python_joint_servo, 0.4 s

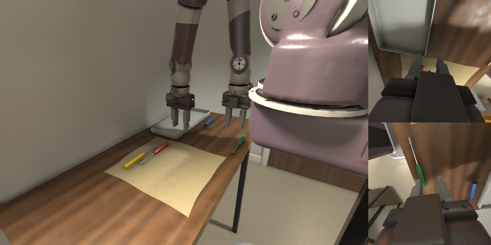R joints -11 24 44 121 -3 -8 -82, 276 -145 71, -1 1 -100, 100 9 -1, 40. L joints -30 48 26 78 0 26 -53, 448 -33 67, 3 -1 -100, -99 -11 -3, 40. Torso joints 772. Base. Camera 42 458 351, 57 -72 -40, -79 -62 -1
right.servo_j([-0.195, 0.419, 0.763, 2.104, -0.045, -0.137, -1.424])
right.gripper.move(0.040)
left.servo_j([-0.521, 0.834, 0.448, 1.367, -0.006, 0.460, -0.929])
left.gripper.move(0.040)
torso.move(0.772)
base.move(0.000, 0.000, 0.000)

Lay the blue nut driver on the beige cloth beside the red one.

right.servo_j([-0.064, 0.375, 0.826, 2.192, 0.009, -0.245, -1.621])
left.servo_j([-0.698, 0.983, 0.342, 1.164, 0.003, 0.606, -0.737])
